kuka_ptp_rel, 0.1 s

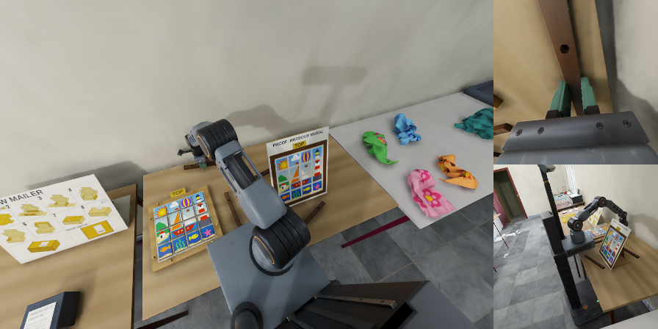R joints -8 62 73 -1 46 -64, 614 72 19, 0 -1 -100, 95 -31 0, 20. Torso joints 584. Base. Camera 5 131 753, 53 -29 -80, -48 -88 0

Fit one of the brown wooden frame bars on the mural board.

PTP_REL {A1 -0.28, A2 -1.25, A3 1.07, A4 -0.01, A5 0.16, A6 0.29}
GRIP(10.4)
